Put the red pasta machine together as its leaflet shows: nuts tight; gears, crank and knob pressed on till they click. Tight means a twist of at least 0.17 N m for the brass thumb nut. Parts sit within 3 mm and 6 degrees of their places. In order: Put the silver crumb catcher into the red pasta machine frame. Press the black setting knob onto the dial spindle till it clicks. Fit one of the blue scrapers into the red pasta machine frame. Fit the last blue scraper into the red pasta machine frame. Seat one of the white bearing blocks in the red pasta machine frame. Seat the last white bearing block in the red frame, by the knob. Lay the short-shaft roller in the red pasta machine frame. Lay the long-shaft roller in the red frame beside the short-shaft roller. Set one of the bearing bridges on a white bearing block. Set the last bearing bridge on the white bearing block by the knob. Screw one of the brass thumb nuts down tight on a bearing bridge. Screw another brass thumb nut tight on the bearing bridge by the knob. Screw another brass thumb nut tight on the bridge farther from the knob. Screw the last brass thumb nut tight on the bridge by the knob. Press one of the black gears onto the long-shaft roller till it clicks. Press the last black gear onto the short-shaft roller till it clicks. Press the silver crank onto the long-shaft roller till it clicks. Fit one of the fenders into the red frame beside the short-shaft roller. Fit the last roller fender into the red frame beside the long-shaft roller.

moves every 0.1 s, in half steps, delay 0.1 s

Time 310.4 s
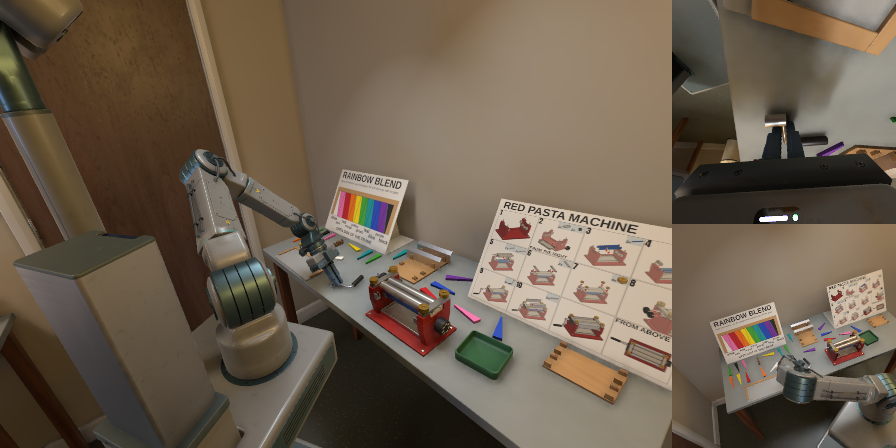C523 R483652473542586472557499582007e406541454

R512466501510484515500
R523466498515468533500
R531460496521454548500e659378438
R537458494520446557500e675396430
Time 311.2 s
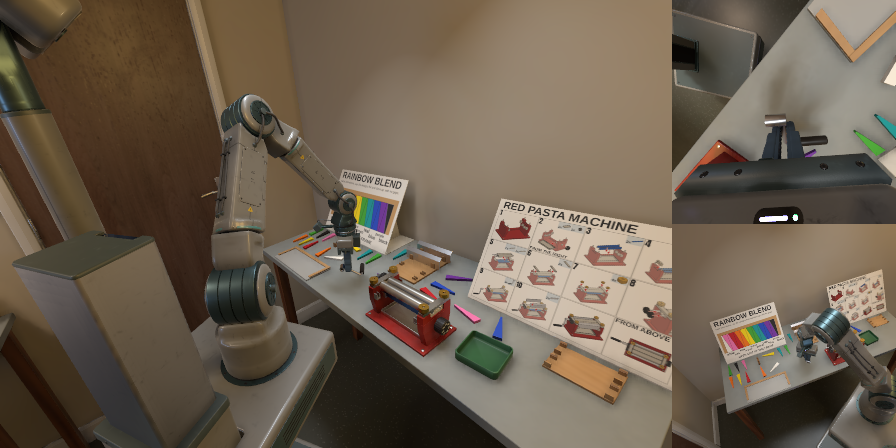C523 R494637471492600499503502600007e449513437

R544478470489438570500
R550488461481438567500
R557500453475440563500
R551512454477452549500
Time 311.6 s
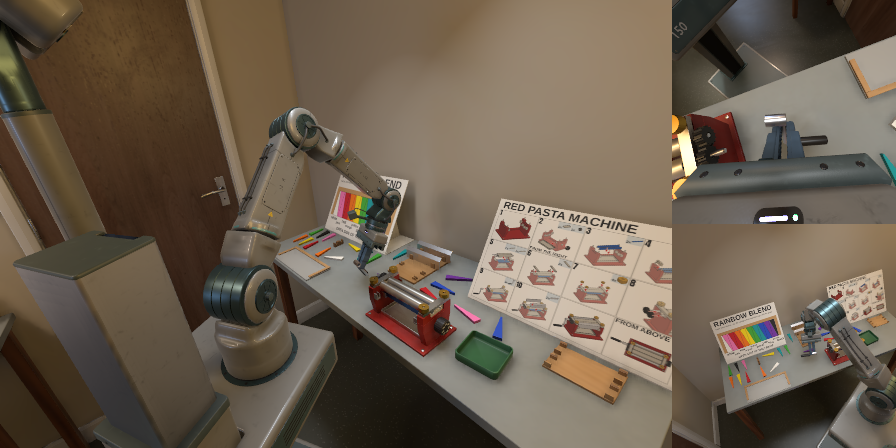C523 R503633465453585477459502591007e473522441

R538520460481468531500
R523518474489484514500
hold
R501504497498498501500
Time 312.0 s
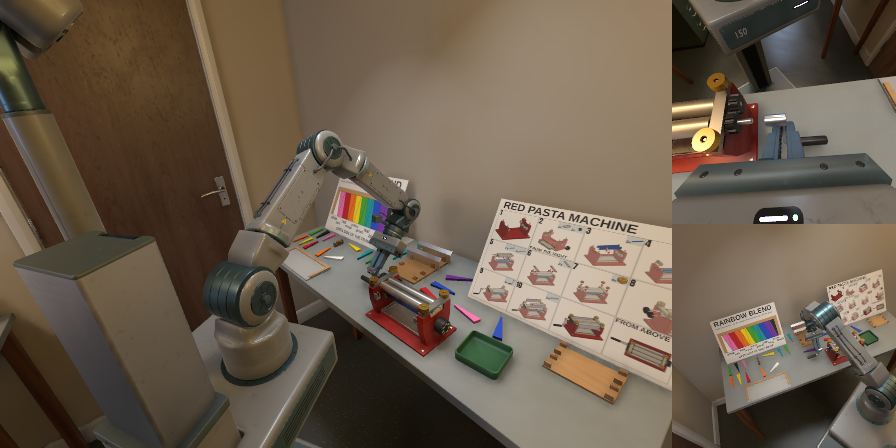C523 R511636458444571458442502581007e486537447

hold
hold
hold
hold
R501500497501500502500
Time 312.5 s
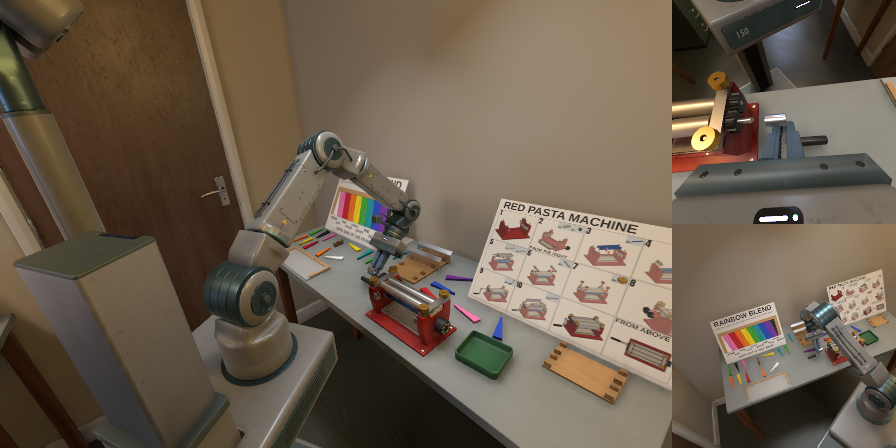C523 R510636458444571457441502581007e486538448

R504500494501498502500
R507500488503498501500
R508500485503498501500
R509500482503498501500
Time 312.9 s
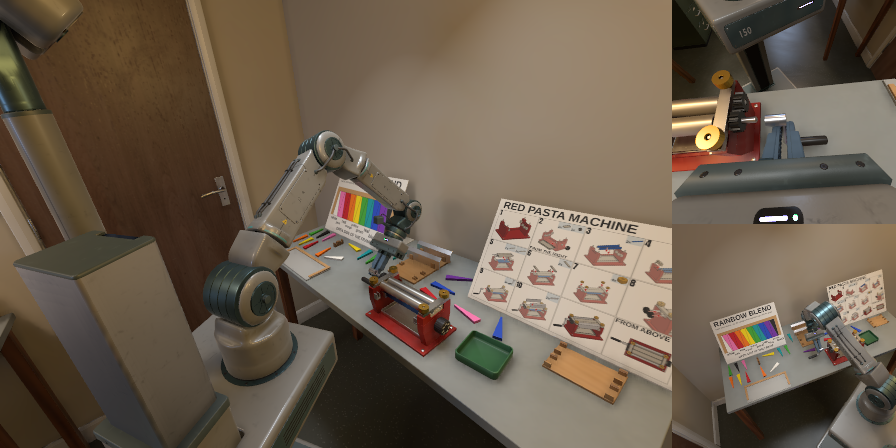C523 R511637456444571458440501580007e487538447

R512500483
R509500487
R506500490
R507500492
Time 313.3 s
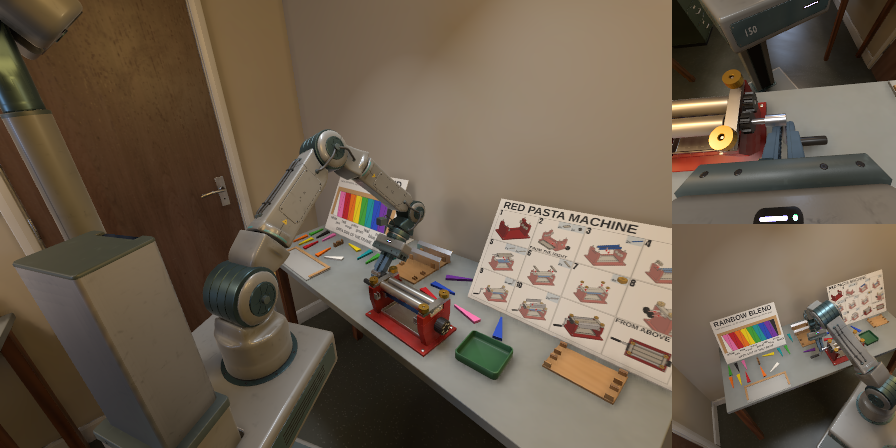C523 R513637453444571458440500580007e488537446

hold
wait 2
R502500499
R505500496
R507500492
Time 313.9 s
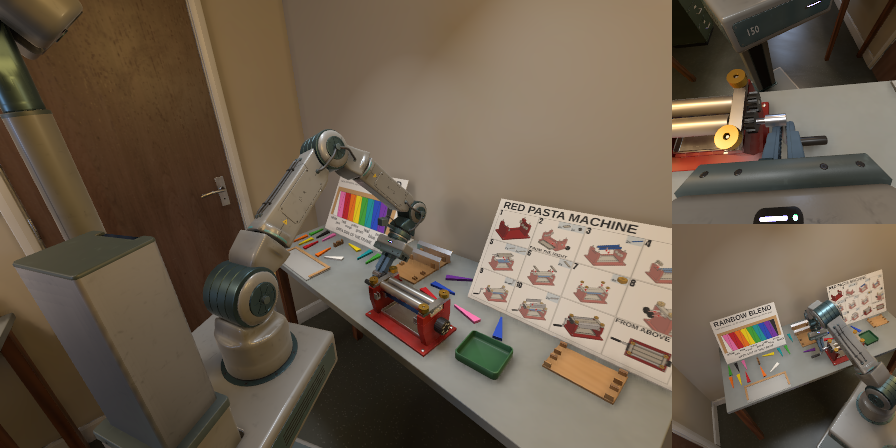C523 R514637452444571458440500580007e489537446

R510500489
R509500487
R509500487
R509502487
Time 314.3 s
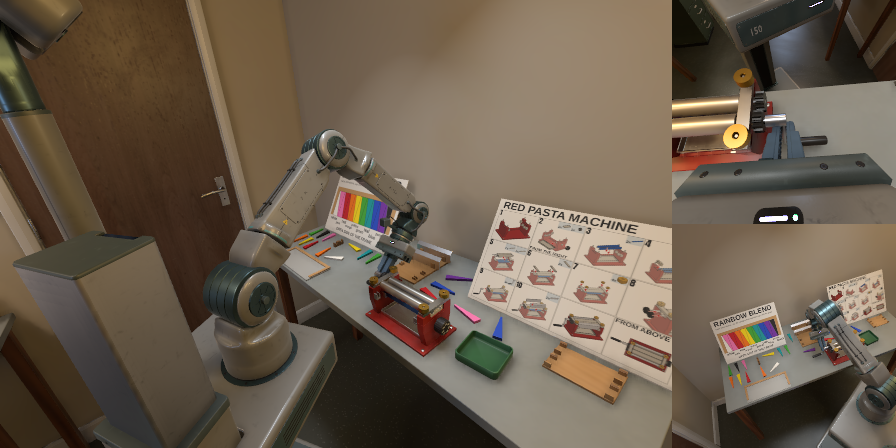C523 R515636451444571458440500580007e490537445

R511502486
hold
R511502486
hold
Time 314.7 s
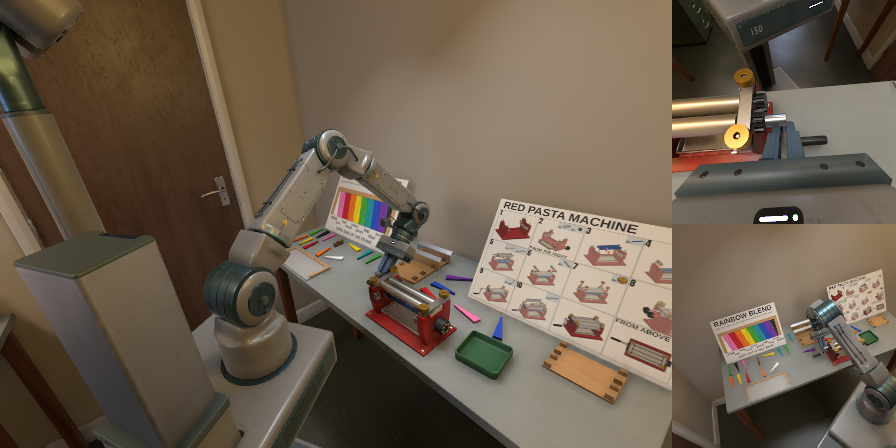C523 R515636451443571459440499580007e490537445

hold
R510502489
R507502492
R503502496
R499502503
R496502506
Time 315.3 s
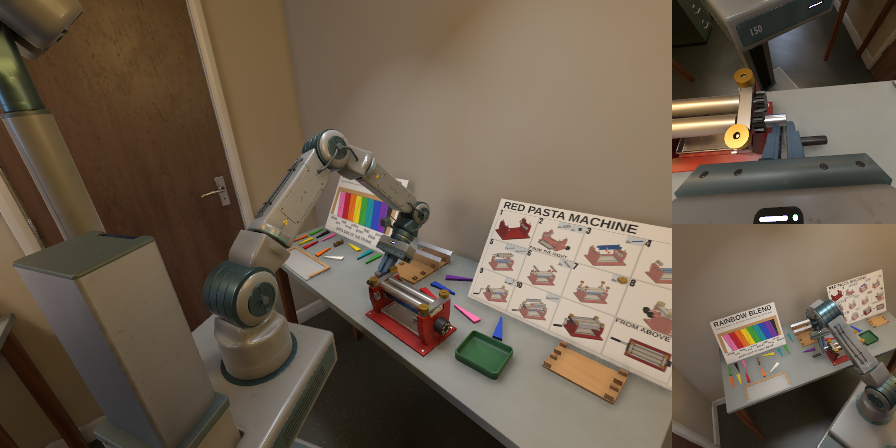C523 R515636451443571459441499580007e490537445

R495502509
R494502510
hold
hold
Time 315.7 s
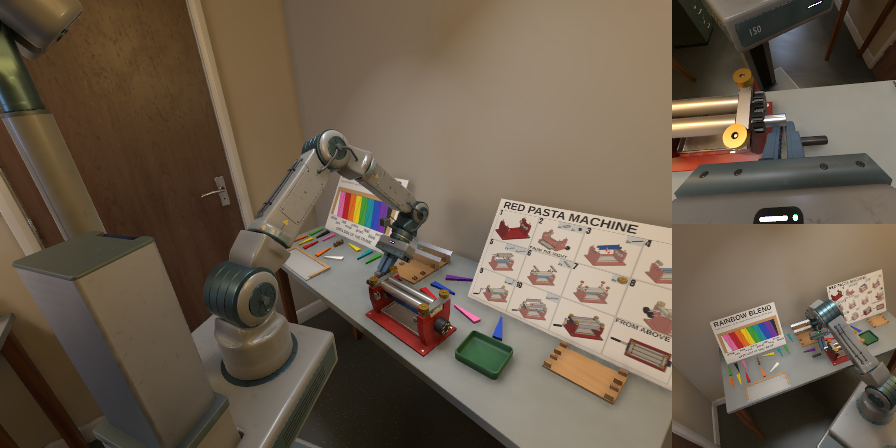C523 R515636451444571458440500580007e490537445

R497502504
R498502501
R498502501499500503500
R498502501494500507500
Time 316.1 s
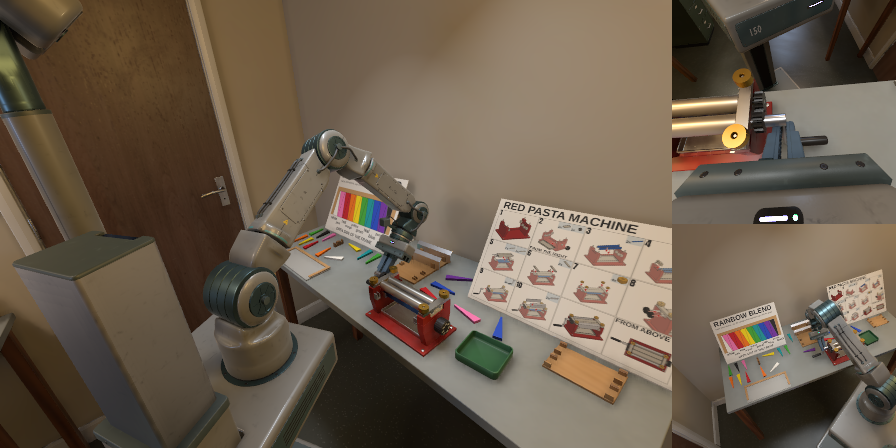C523 R515636451444571458440500580007e489537445

R497502499489500514500
R495502498486500518500
R495502498485500520500
R495500498485500520500
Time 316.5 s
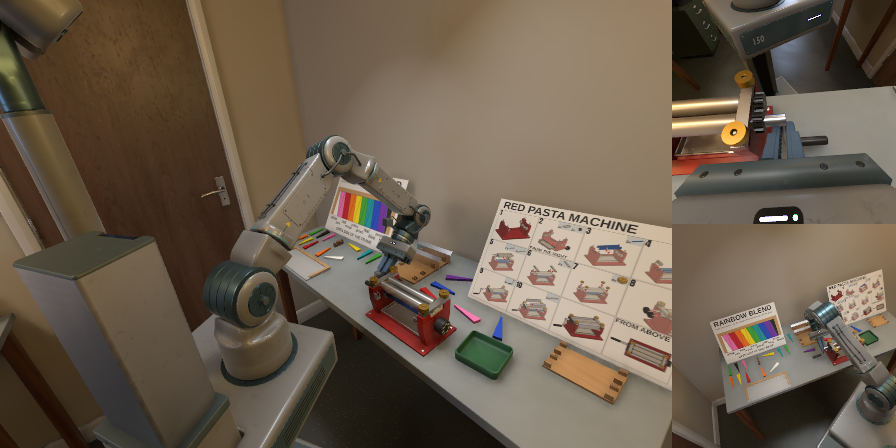C523 R514637451438563453440500580007e492542447

R496502497488500517500
R497502499492500511500
R497502499495500504500
hold
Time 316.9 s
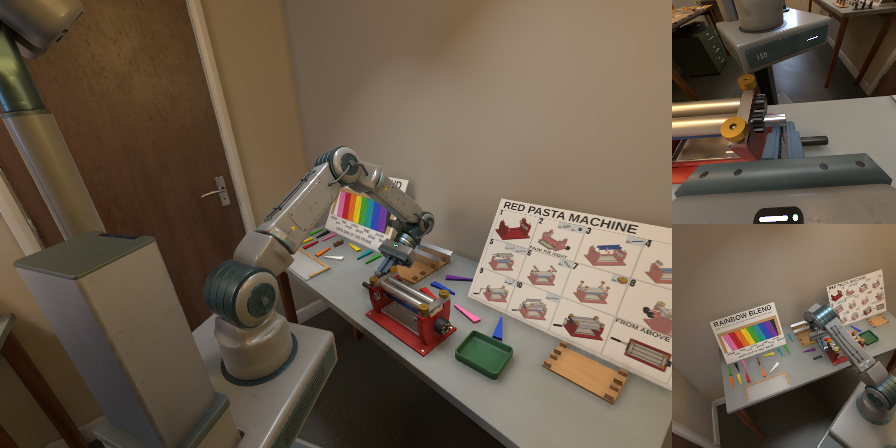C523 R514637450432552448440500580007e496549448

hold
R500502500500500500511
hold
hold
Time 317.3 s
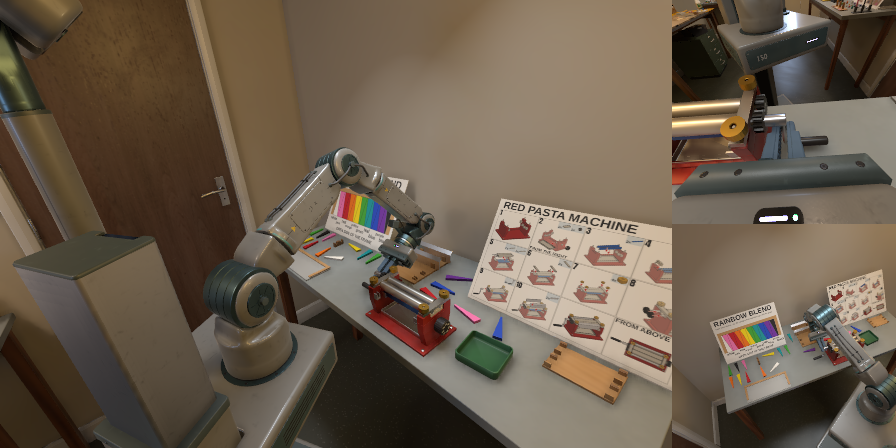C523 R514637450431551448440500580018e496549448

hold
hold
hold
R505494506
R513488514
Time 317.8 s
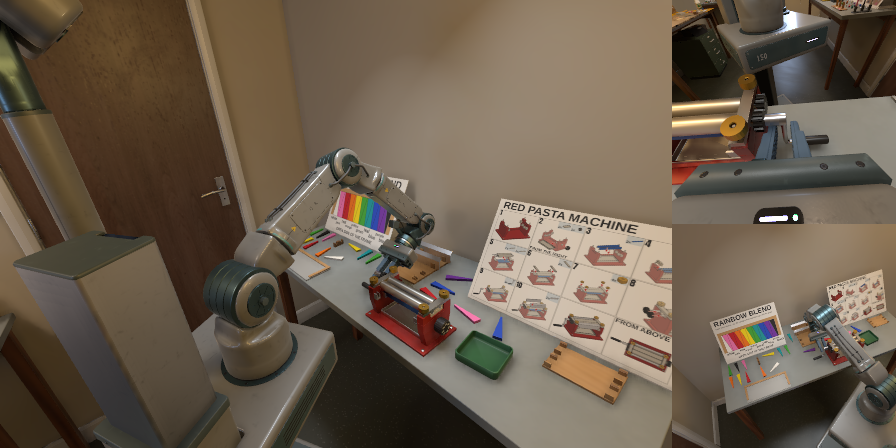C523 R514637450431551448440500580018e496549448

R525482519
R527478520500498500500
R526476518503492496500
R526476518506480490500
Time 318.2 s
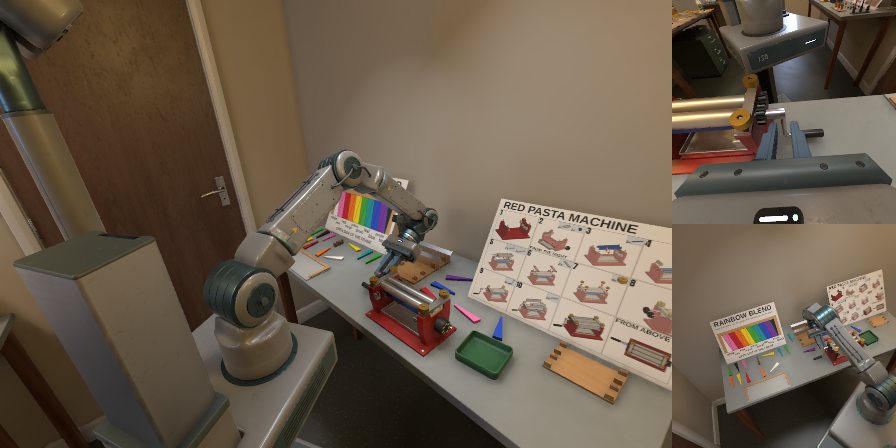C523 R518633453432551448439500579018e498551448

R541472531520460482500
R562472546532442474510
R574480558540430472500
R579490564545424474500
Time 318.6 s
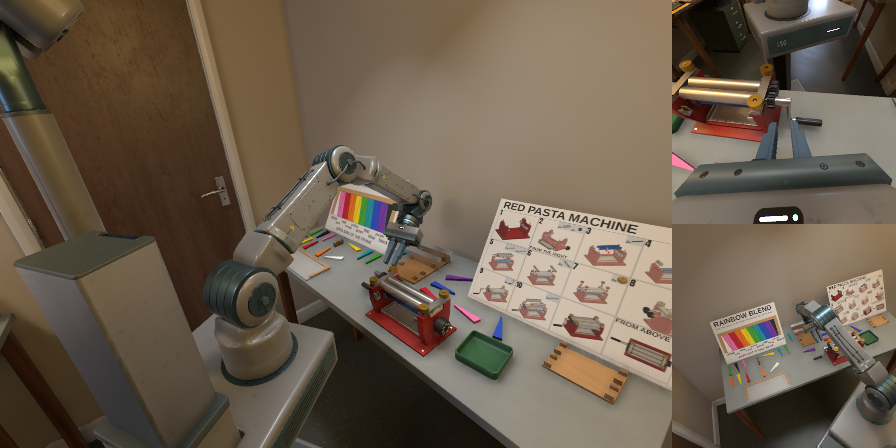C523 R526628460452565441421499562018e493547449

R580498571550422480500
R577504574553422486500
R577510574555422494500
R574514576554422501500
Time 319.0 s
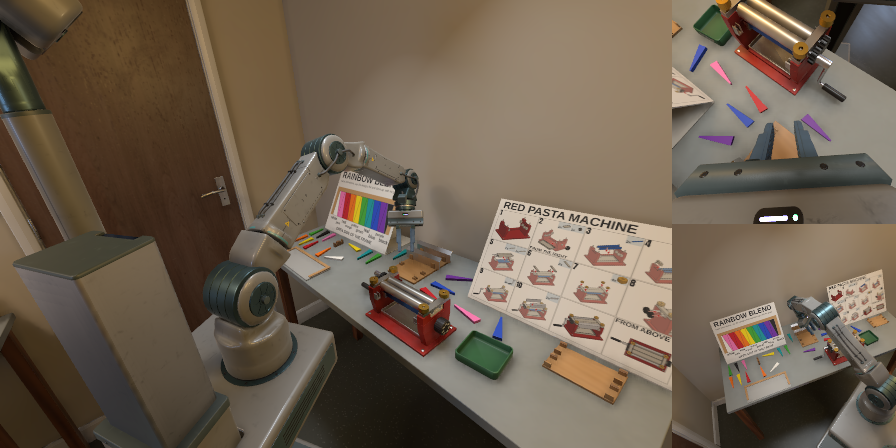C523 R542627474493588453401498512028e488539447

R569522576553422508500
R562530575550426512500
R550536558540442514500
R532536540528460511500
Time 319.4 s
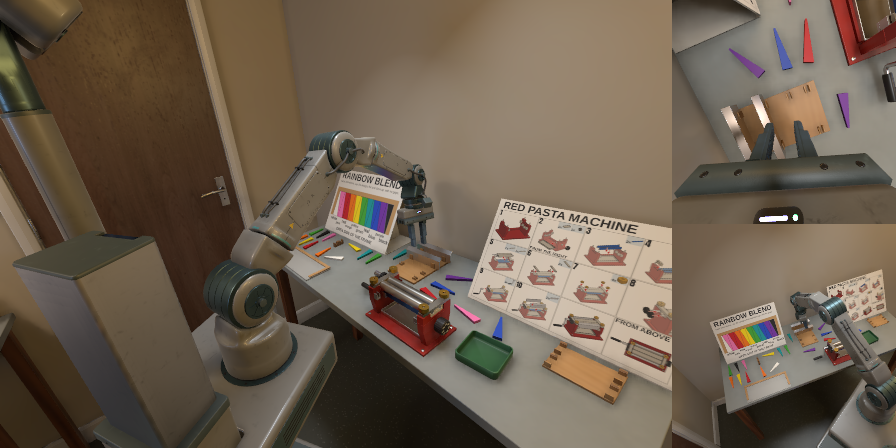C523 R555631490505599487409499459028e496537440

R515526522517478507500
R502514510
hold
R500502500500500500500
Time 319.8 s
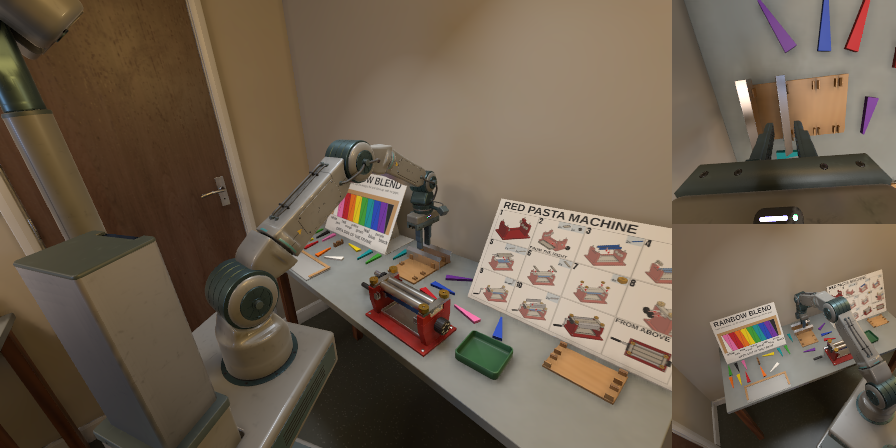C523 R560636495500600500418500442028e503542437

hold
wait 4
R502500499
hold
R501500497
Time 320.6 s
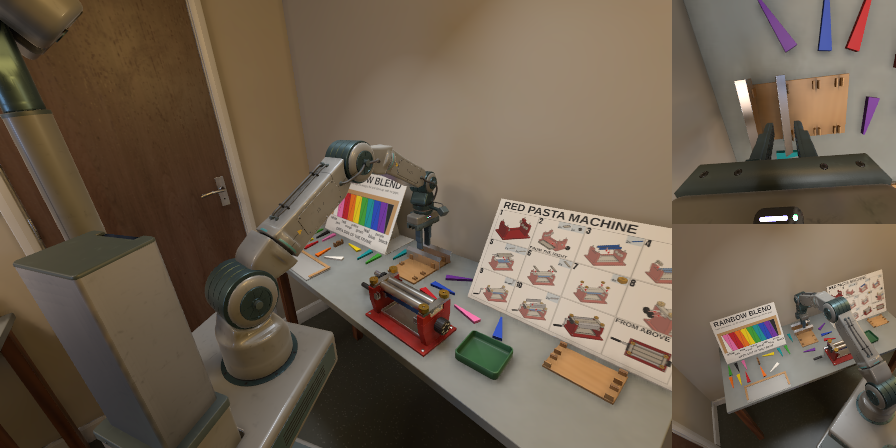C523 R560636495500600500418500442028e504542437

hold
hold
R499510498
R499520498500498500500
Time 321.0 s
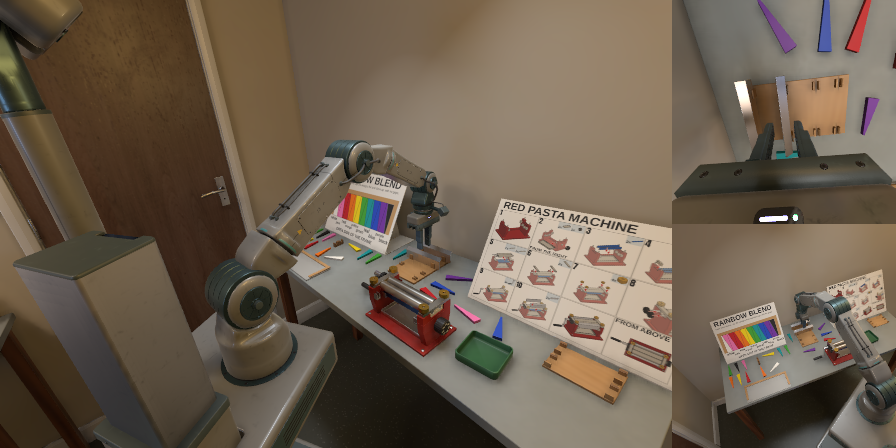C523 R560636495500600500418500442028e504542437

R496536497500496500500
R497544499500496500500
R497544499
R500534500
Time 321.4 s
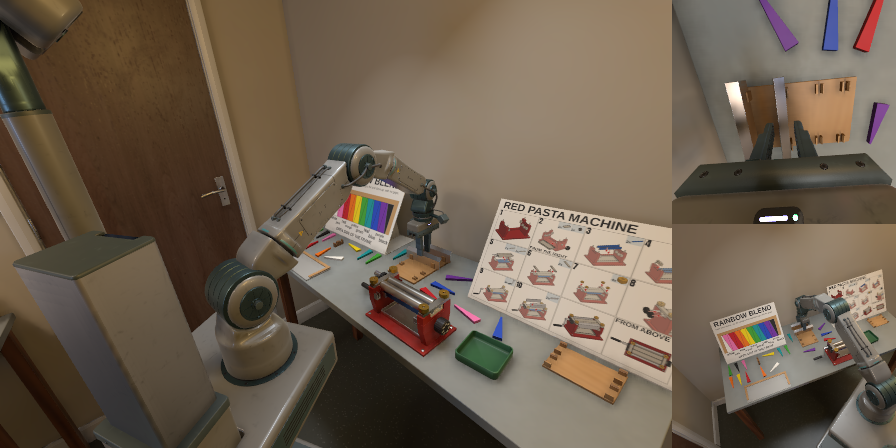C523 R559644495500600500420500441028e505545438

R500518500
hold
R500502500
R498500501
hold
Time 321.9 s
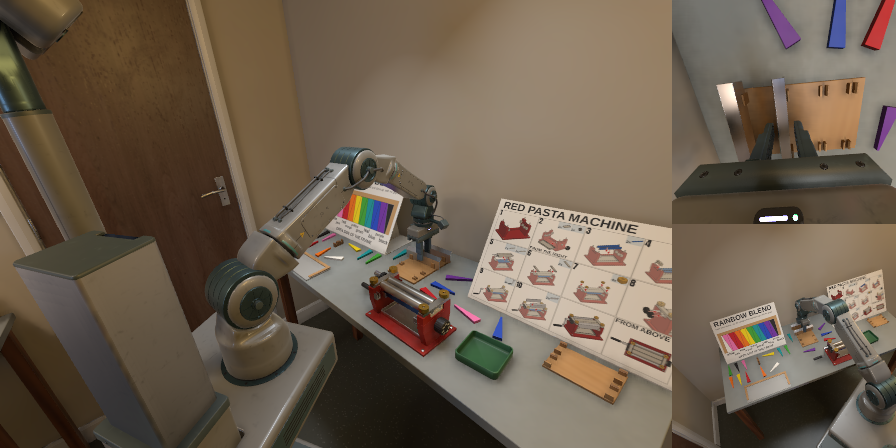C523 R559647495500600500420500441028e506547438

hold
hold
R500500500500498500472
hold
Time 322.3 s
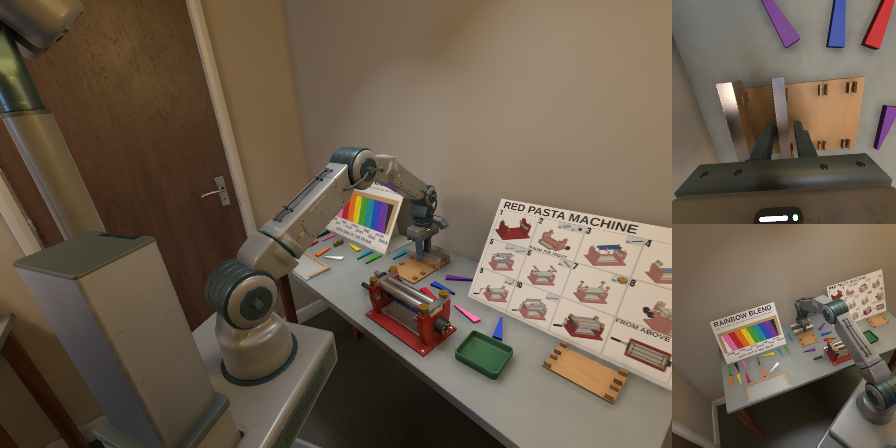C523 R559647495500600500420500441028e505547438

R500500500500500500500
hold
R500498500
R500488500
R500472500
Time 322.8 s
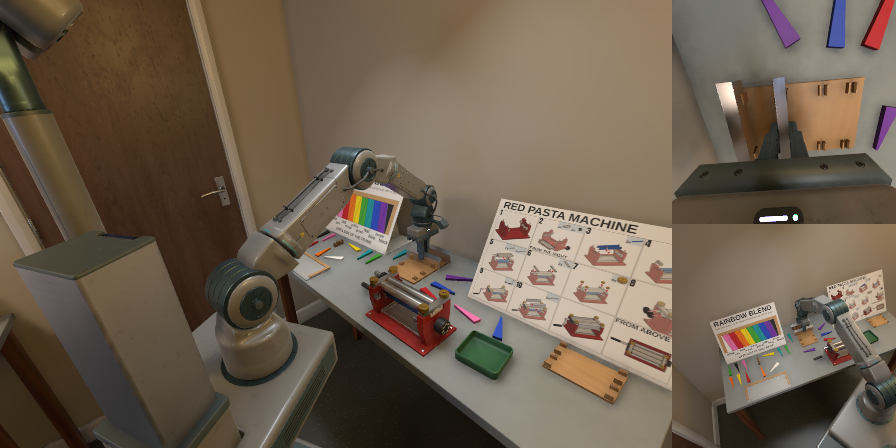C523 R559647495500600500420500440013e506547438

R502452499
R502440499
R497450495500500500500
R489454481499500503500
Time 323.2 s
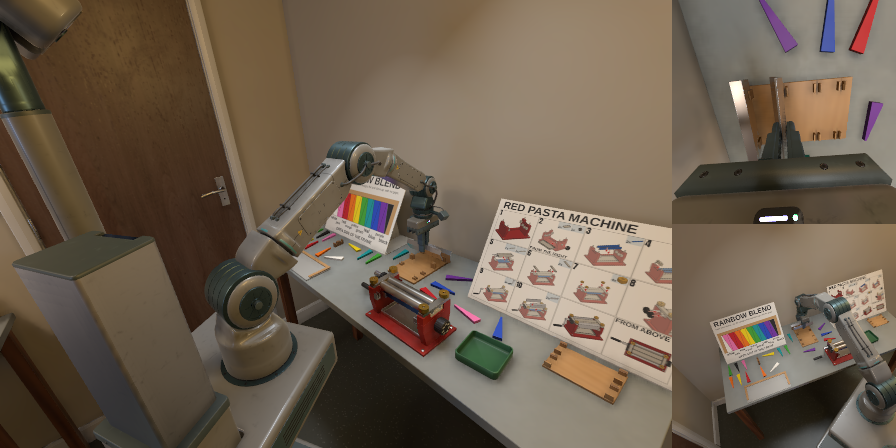C523 R559638495500600500420500440007e504543437

R475438452496500506500
R460422426493502508500
R448420405490502511500
R440428393489500514500
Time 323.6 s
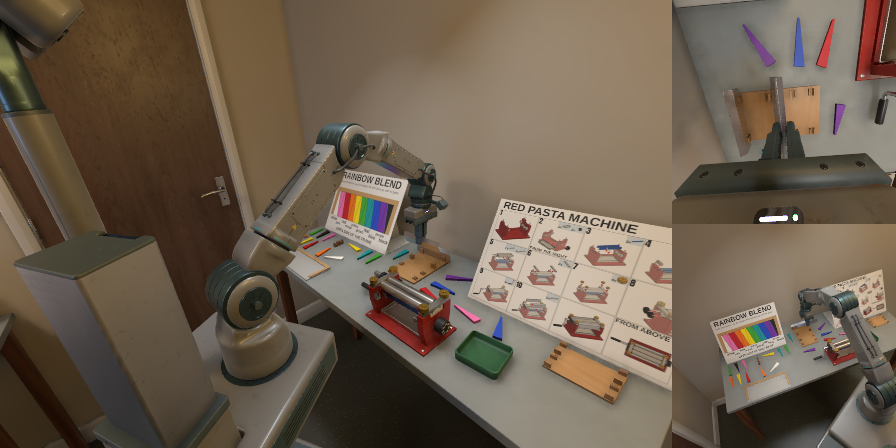C523 R553625484496600497420495441007e500532431

R435440387490500516500e453422438
R433446381490500516500
R433454377487500515500
R434460374485502516500
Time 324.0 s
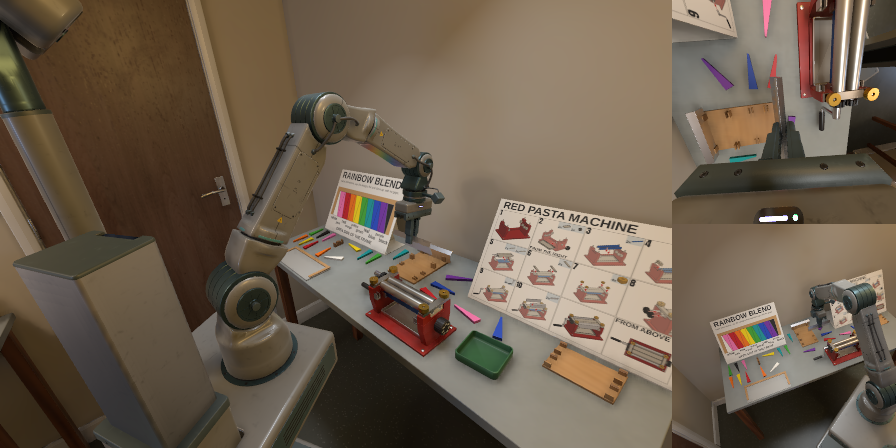C523 R541613461487599491421484441007e491515418

R435468373486502518500
R433476373486500518500
R436494371486500518500
R440514374486502518500
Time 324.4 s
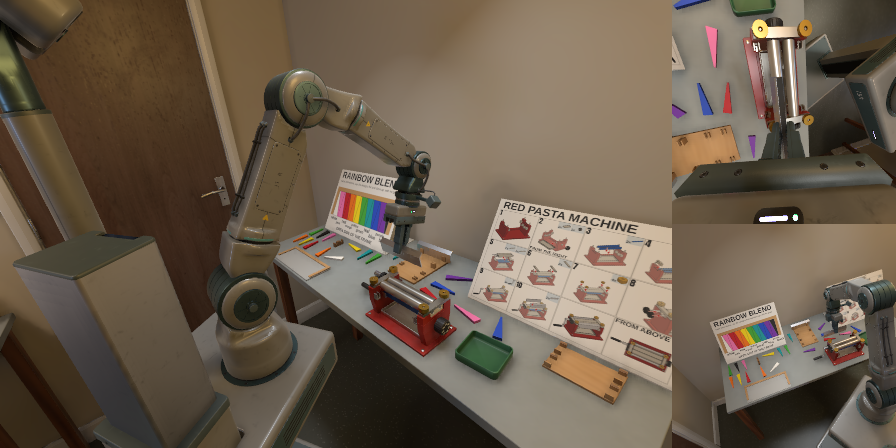C523 R528608435476595482423470444007e482505405

R455544391488502517500
R469568417491500513500
R488574451494500510500
R499560479
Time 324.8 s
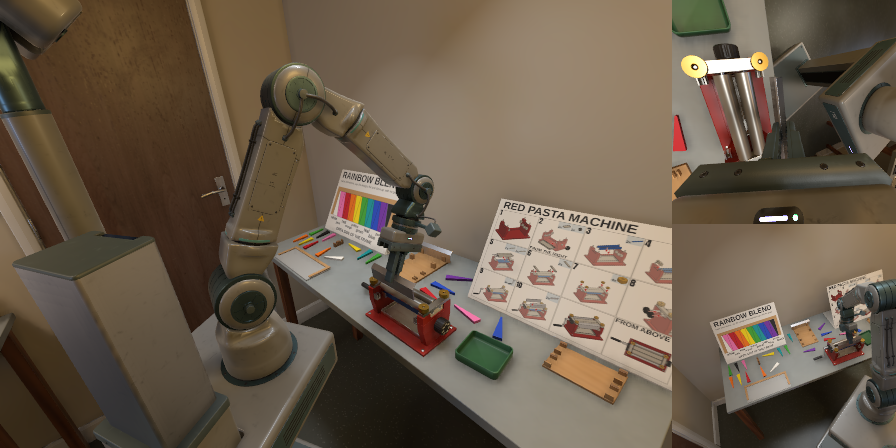C523 R520618415466591475426458447007e481503400

R504534494498500501500
R502512499
hold
hold
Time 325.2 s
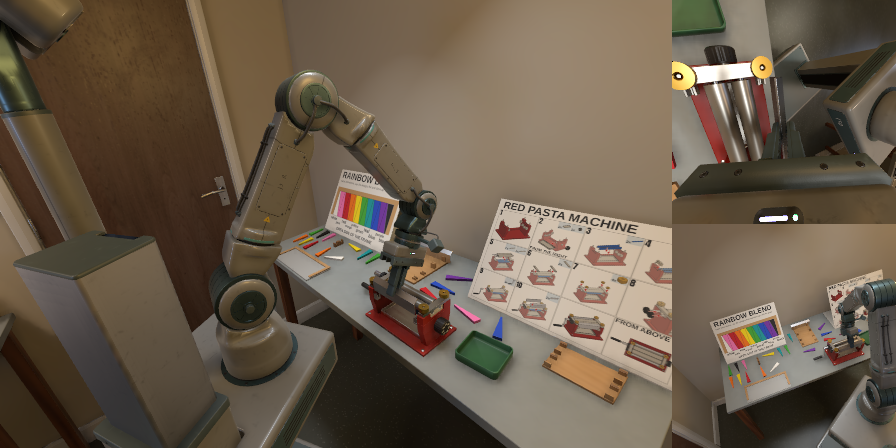C523 R520624413466590474426457448007e486507402

hold
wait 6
R498498501499498503500
R501498502496498506500
R504500503494496507500
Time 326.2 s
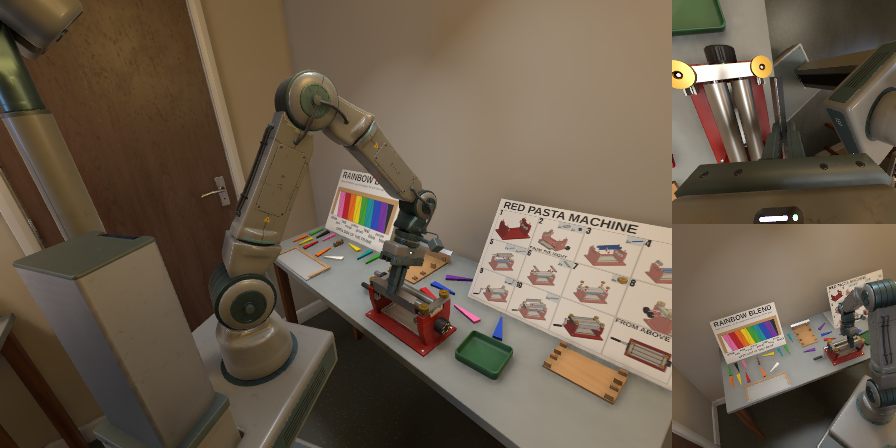C523 R520623413465590474427456447007e486507402

R507504506494496507500
R508512507
R508520507
R505526506
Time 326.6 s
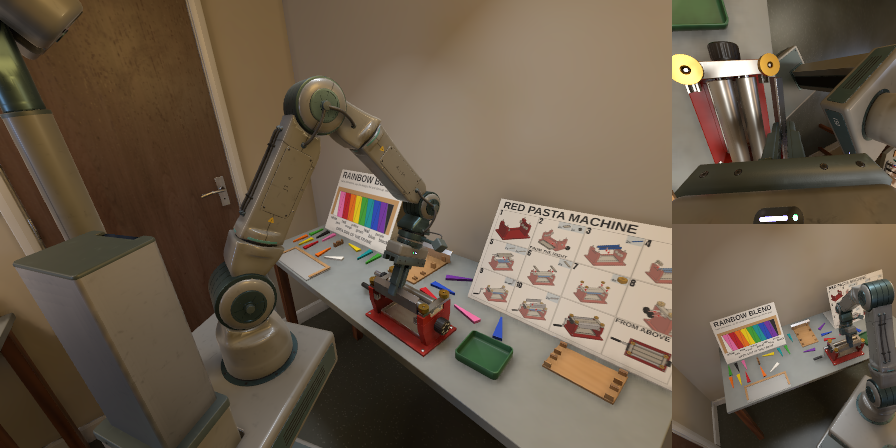C523 R521625415462588470430452448007e490509405

R504526503
R501522502
R503516501
R503508501
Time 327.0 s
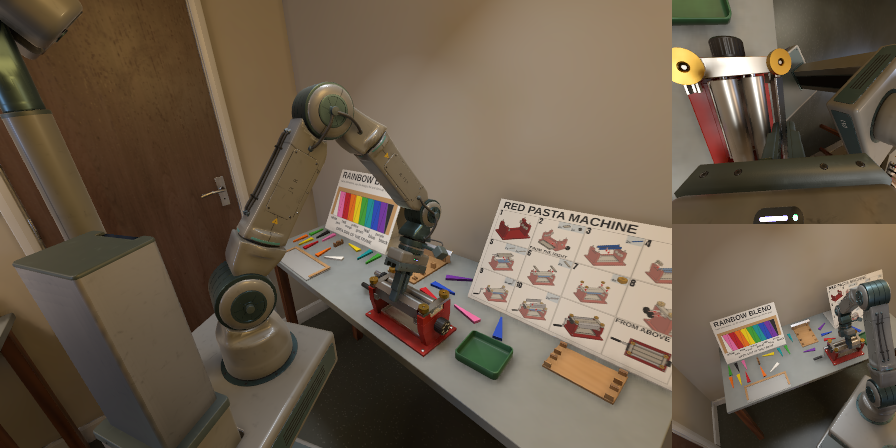C523 R522630415462587470430451448007e493512407

hold
hold
R503502501
R503504501
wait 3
R501504502501500497510
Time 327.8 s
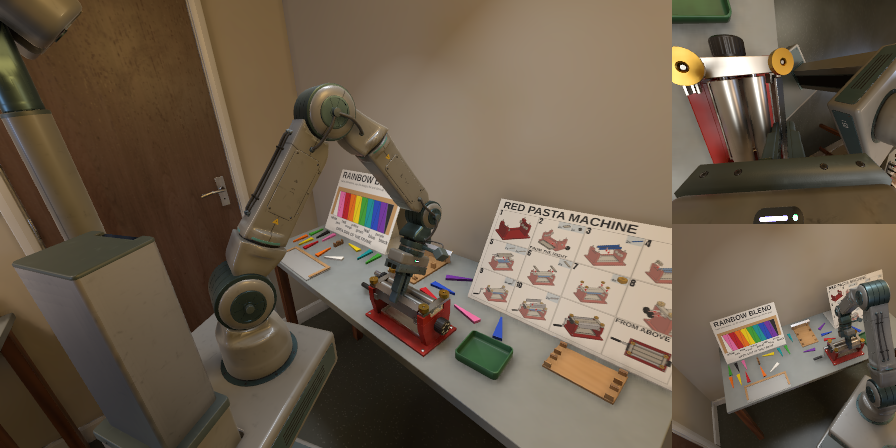C523 R522630415461587470430451448007e494512407

R501504502501500497504
hold
R504502503
hold
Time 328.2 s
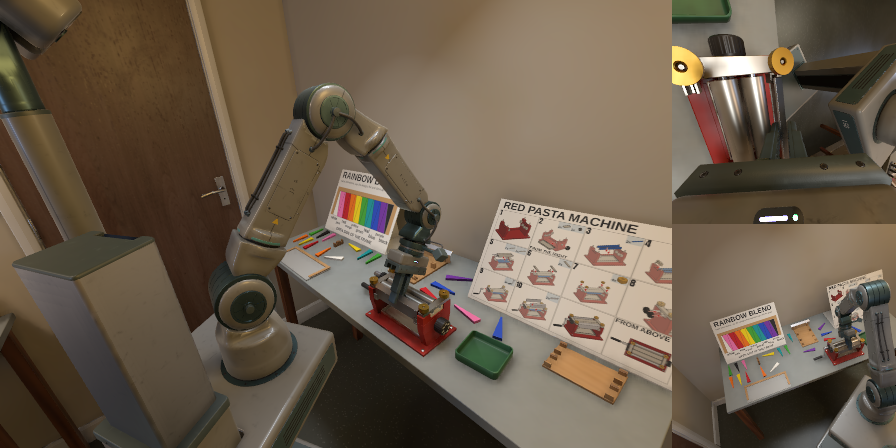C523 R522631415462588471430452448010e494512407

hold
hold
hold
R507490506
R513476509
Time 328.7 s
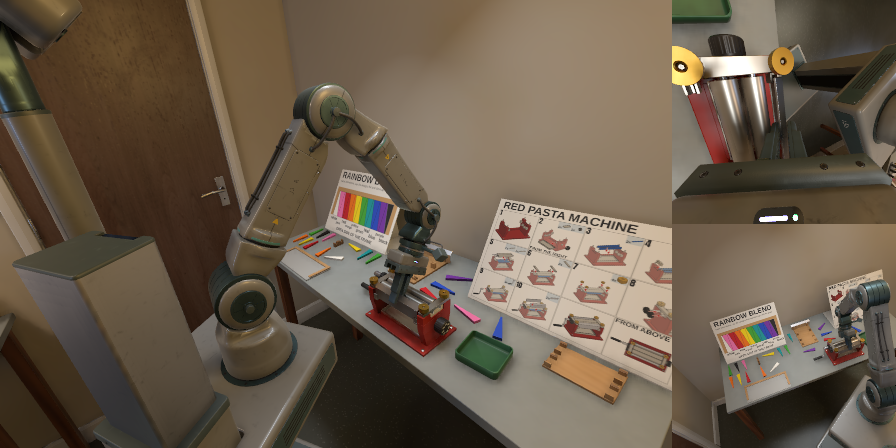C523 R522631415462588471430452448011e493512407

R520460515
R522452518
R525456526501500497500
R527464534503500496500
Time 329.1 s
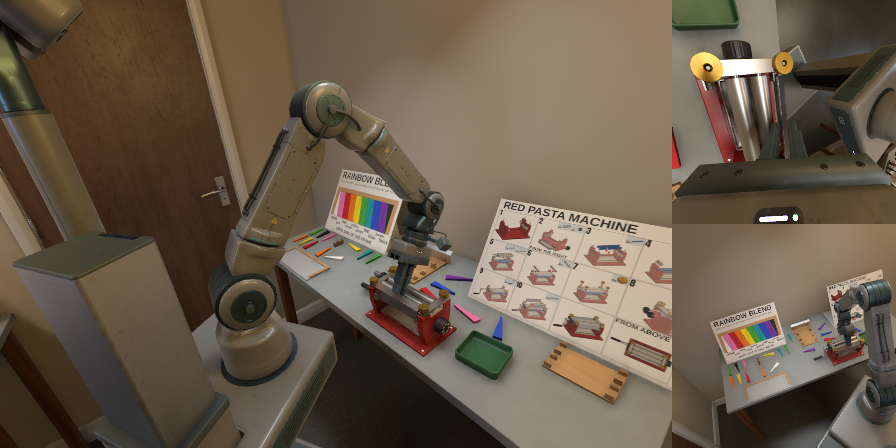C523 R525624418462588471430452447011e492511406

R543466564506500493500
R562466597509502487517
R571476621514502482500
R574490629515502480500
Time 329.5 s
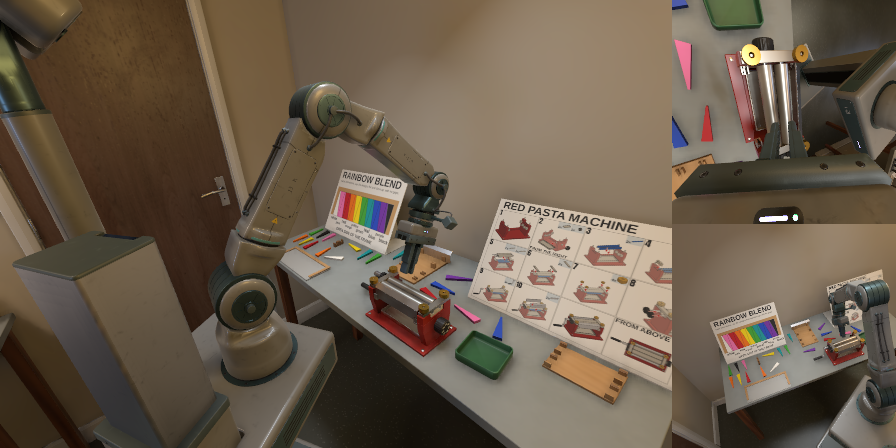C523 R534617430467591474427458446013e492512409

R573502631517500479500
R572510634517502479500
R571518635517502476500
R571524635517502476500
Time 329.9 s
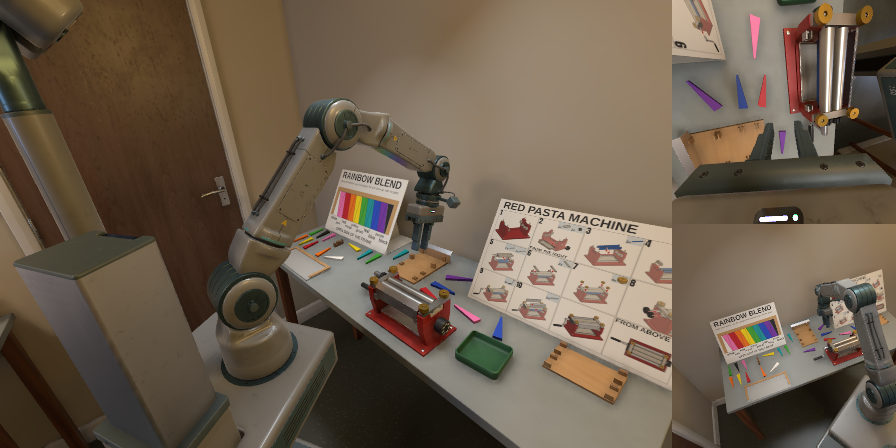C523 R546615454478596483423472443028e497520418

R569532636517500476500
R568540634517502476500
R566552626516502477500
R561562615515502480500
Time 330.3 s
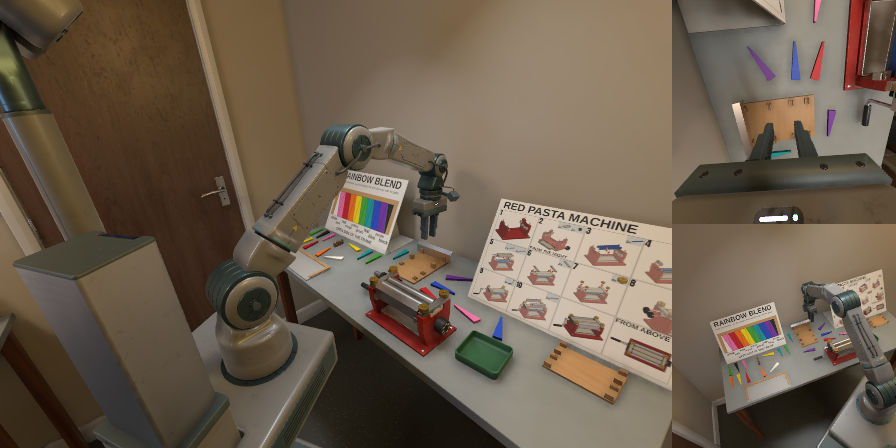C523 R562622484495600496419493442028e503535430

R545566589512500483500
R530562559509500487500
R516538530
R509518509
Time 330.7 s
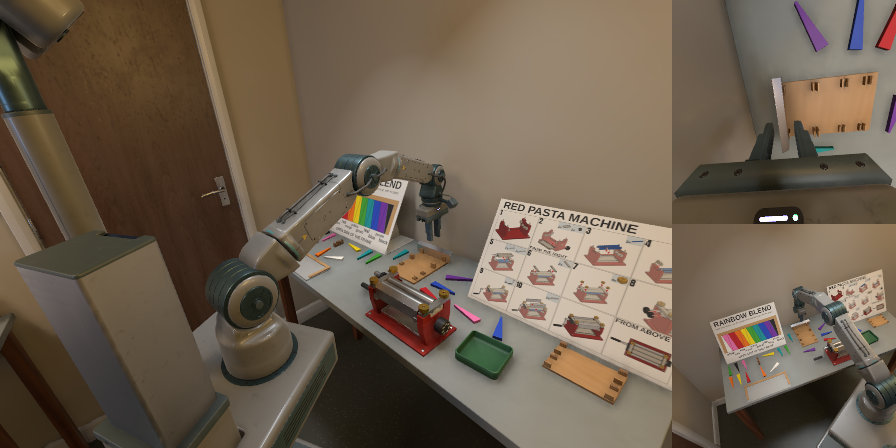C523 R570632502505600504418506443028e507553440

hold
hold
R500502500
hold
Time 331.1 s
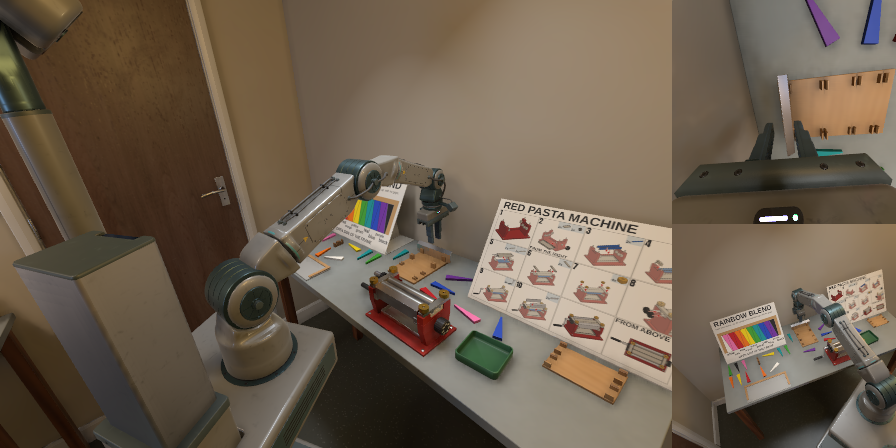C523 R572636505507600505419509443028e508555441

hold
R498500501
hold
R497508499
R498520496500498500500
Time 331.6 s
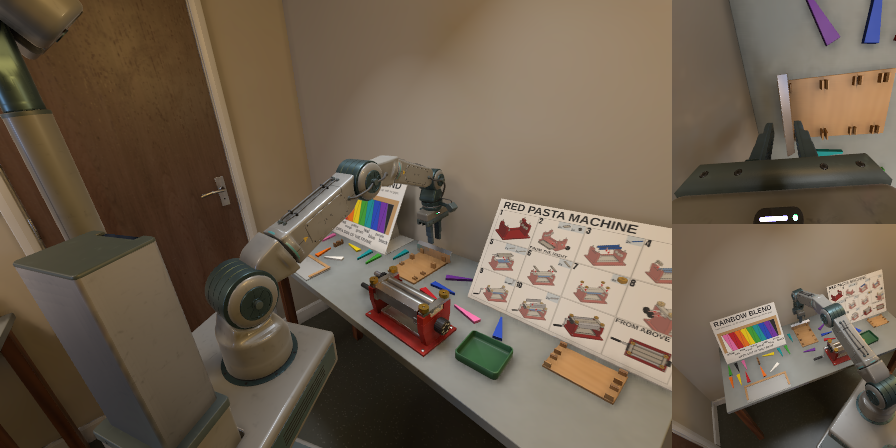C523 R572636505507600505419509443028e508555441

R498536496500496500500
R499546498
R500542500500498500500
R500532500
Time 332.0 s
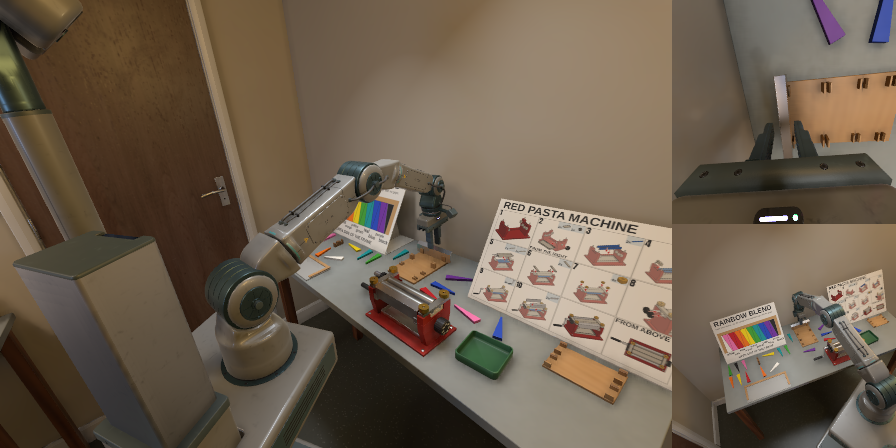C523 R571643504507600505420509441028e509557441

R500518500
hold
hold
hold
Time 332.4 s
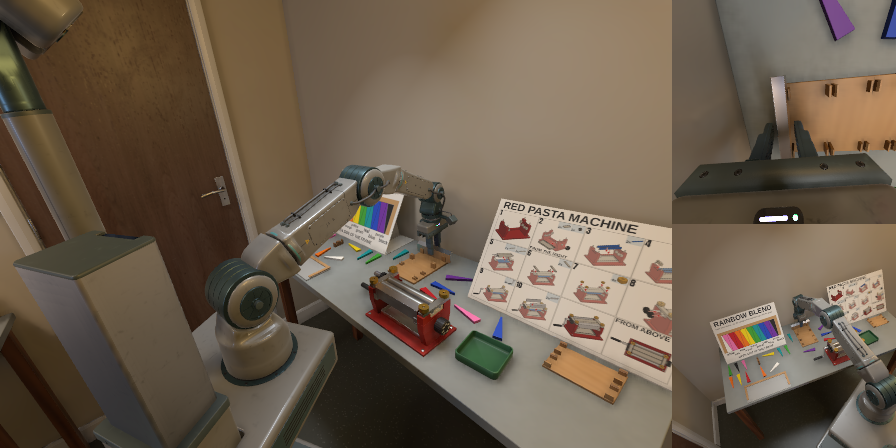C523 R571647504507600505420509441028e509559442

R500500500
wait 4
R503500496
hold
hold
hold
R498498501500500500472
